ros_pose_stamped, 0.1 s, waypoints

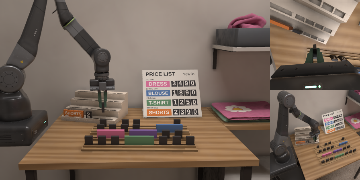R 449 54 902, 0 0 -100, 99 16 0, 11. Base. Camera 572 -1167 1225, 2 98 -20, 100 -3 -1
pose: {position: {x: 0.4493, y: 0.0538, z: 0.9021}, orientation: {x: -0.648, y: -0.761, z: 0.000, w: 0.000}}
gripper: {position: 0.0107}
base: {forward: 0.0000, left: 0.0000, turn_left: 0.000}

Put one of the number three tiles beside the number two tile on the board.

pose: {position: {x: 0.4359, y: 0.0695, z: 0.8970}, orientation: {x: -0.477, y: -0.879, z: -0.002, w: 0.003}}
gripper: {position: 0.0000}
base: {forward: 0.0002, left: -0.0002, turn_left: -0.001}
